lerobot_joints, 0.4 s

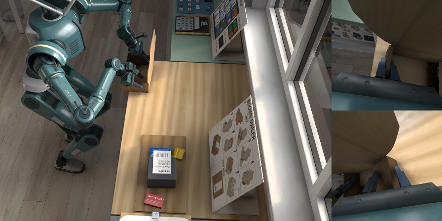R joints 60 44 -70 129 -138 76 -94, 451 -80 66, 56 31 -77, 0 -93 -37, 47. L joints 67 40 -79 125 40 -91 80, 456 120 42, 56 0 -83, -1 -100 0, 9. Torso joints 265. Base. Camera 696 -1431 1417, -5 65 -75, 99 10 2
{"right_j1.pos": 60.3, "right_j2.pos": 43.8, "right_j3.pos": -69.6, "right_j4.pos": 128.6, "right_j5.pos": -138.1, "right_j6.pos": 76.1, "right_j7.pos": -93.6, "right_grip.pos": 42, "left_j1.pos": 67.1, "left_j2.pos": 40.2, "left_j3.pos": -79.1, "left_j4.pos": 125.2, "left_j5.pos": 39.6, "left_j6.pos": -91.0, "left_j7.pos": 79.7, "left_grip.pos": 8, "t1.pos": 265.0, "forward.pos": 0.0, "left.pos": 0.0, "turn_left.pos": 0.0}

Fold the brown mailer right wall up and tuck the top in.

{"right_j1.pos": 64.6, "right_j2.pos": 36.8, "right_j3.pos": -74.7, "right_j4.pos": 125.3, "right_j5.pos": -139.8, "right_j6.pos": 87.6, "right_j7.pos": -95.3, "right_grip.pos": 40, "left_j1.pos": 67.0, "left_j2.pos": 40.2, "left_j3.pos": -79.2, "left_j4.pos": 125.2, "left_j5.pos": 39.5, "left_j6.pos": -90.9, "left_j7.pos": 79.5, "left_grip.pos": 6, "t1.pos": 264.8, "forward.pos": 0.0, "left.pos": -0.2, "turn_left.pos": 0.0}
